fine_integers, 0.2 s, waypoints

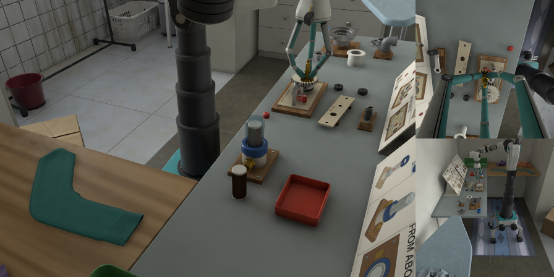R 407 -154 929, 1 0 -100, -89 46 0, 10, tips 0 -12 198, 10 5 198, -10 5 199. Base. Camera 543 -1125 1377, -34 76 -56, 92 38 -5
40700,-15397,92922,-16325,26786,-42,1022,0,-1218,19789,1005,537,19835,-958,532,19864,0,0,0

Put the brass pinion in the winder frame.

38862,-12748,93116,-15976,27001,-24,0,0,33,19352,-787,-424,19101,877,-443,19096,2,-6,1
